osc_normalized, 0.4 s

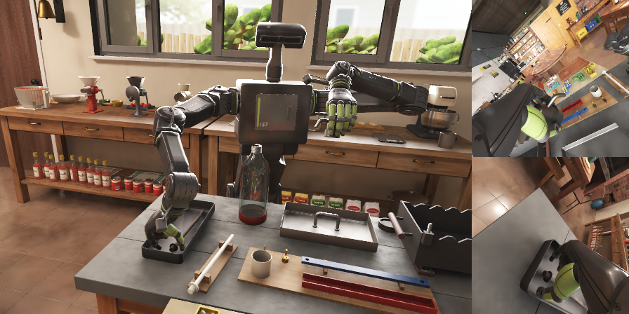R 521 -385 25, -18 29 -94, -39 -90 -20, 40, tips 16 6 124, 15 80 125, 7 44 68, -10 41 61, -22 40 56. L 441 80 333, 30 -10 -95, -90 31 -31, 35, tips 15 -19 125, 21 -69 126, 3 -68 126, -13 -62 122, -28 -63 109. Base. Camera 1264 -308 540, -94 13 -32, 12 99 4

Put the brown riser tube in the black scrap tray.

[-0.007, 0.006, 0.206, 0.008, 0.000, -0.013, -0.07, -0.006, 0.015, 0.005, 0.003, 0.011, -0.005, -0.006, 0.000, 0.036, 0.001, -0.015, 0.018, -0.003, 0.000, 0.023, 0.005, -0.005, -0.002, 0.000, 0.000, 0.000, 0.59, 0.001, 0.013, 0.012, -0.003, -0.012, 0.006, 0.000, 0.000, 0.000, 0.000, 0.000, 0.000, 0.000, 0.000, 0.000, 0.000, 0.000, 0.000]
